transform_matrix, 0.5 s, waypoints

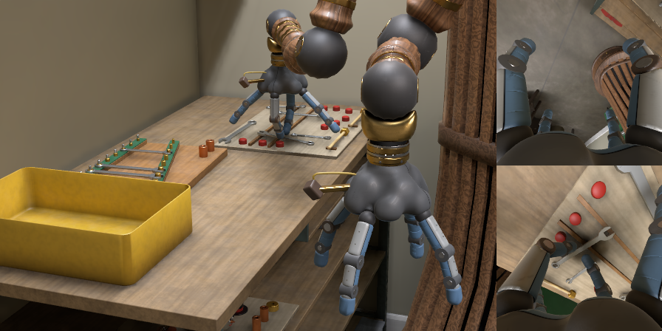R 112 -625 41, 0 1 -100, -77 -64 0, 21, tips 0 -20 179, 146 0 157, 0 20 179, -146 0 157. L 477 328 105, 0 0 -100, 44 -90 0, 195, tips 0 110 179, 110 0 179, 0 -110 179, -110 0 179. Base. Camera 1157 1236 653, -43 -85 -32, -89 46 -2
right matrix: 0.635 -0.772 -0.001 0.112 -0.772 -0.635 0.007 -0.625 -0.006 -0.003 -1.000 0.041; gripper: 0.021; thumb: 0.000 -0.020 0.179; index: 0.146 0.000 0.157; middle: 0.000 0.020 0.179; ring: -0.146 0.000 0.157
left matrix: 0.897 0.441 -0.005 0.477 0.441 -0.897 -0.003 0.328 -0.005 0.000 -1.000 0.105; gripper: 0.195; thumb: 0.000 0.110 0.179; index: 0.110 0.000 0.179; middle: 0.000 -0.110 0.179; ring: -0.110 0.000 0.179
base: 0.000 0.000 0.000

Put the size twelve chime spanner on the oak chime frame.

right matrix: 0.550 -0.835 -0.009 0.110 -0.835 -0.551 0.013 -0.624 -0.016 0.001 -1.000 0.031; index: 0.145 0.000 0.158; ring: -0.146 0.000 0.158
left matrix: 0.897 0.441 -0.005 0.476 0.441 -0.897 -0.002 0.328 -0.005 0.000 -1.000 0.105
